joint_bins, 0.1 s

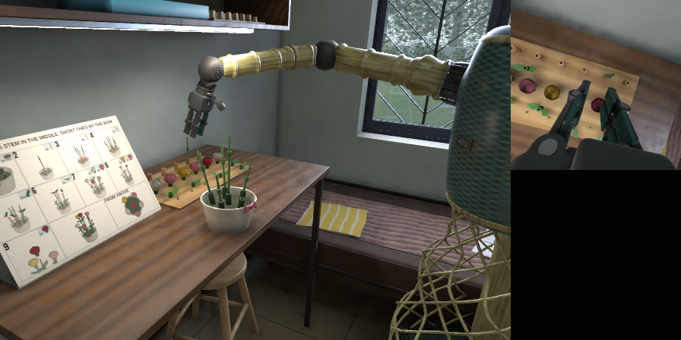R joints 103 54 72 82 -99 -74 64, 906 -494 160, 28 -18 -94, -57 -82 -1, 30. Torso joints 613. Camera 839 855 493, -11 -93 -34, -99 11 2

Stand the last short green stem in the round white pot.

126 126 128 119 130 130 121 68 128
